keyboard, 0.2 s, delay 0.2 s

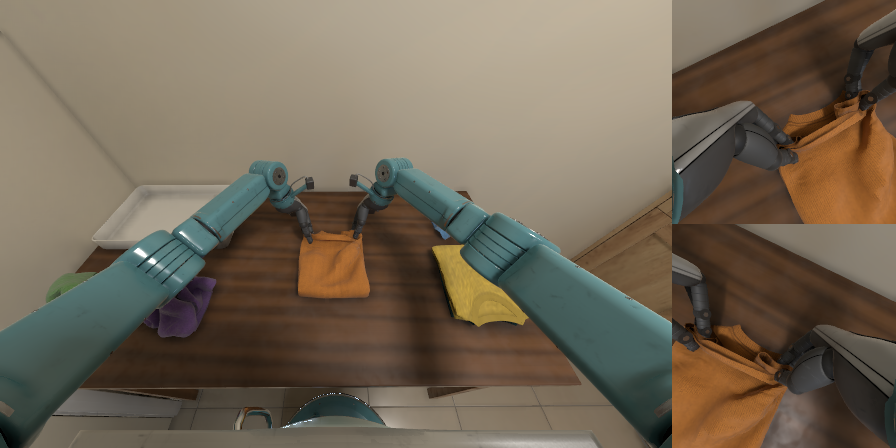R 57 523 416, -34 74 -58, 0 62 79, 0, tips 14 46 122, 21 55 125, 4 57 124. L -77 524 406, 35 74 -58, 1 -62 -79, 0, tips 15 -37 125, 22 -50 126, 4 -48 126. Base. Head 0 49. Camera 1354, 0 75 66, 100 0 0

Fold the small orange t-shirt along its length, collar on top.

R> r2 s1 thumb -4 -27 15 index 1 20 9 middle 0 10 4 L> r2 s3 i1 e1 thumb -4 27 17 index 3 -25 14 middle -2 -15 7
